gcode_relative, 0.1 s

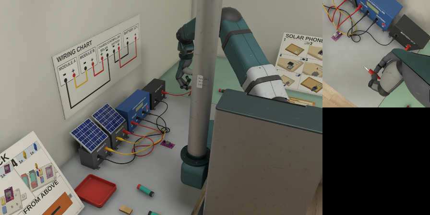R 457 360 153, -17 -71 -68, -3 70 -72, 0, tips 19 34 107, 19 53 108, 7 44 63. Base. Camera -674 3 811, 76 35 -54, 41 -91 0

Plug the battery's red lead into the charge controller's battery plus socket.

G91 G1 X-7.6 Y9.8 Z-0.6 A1.0 B-2.3 C-8.3 S0.0
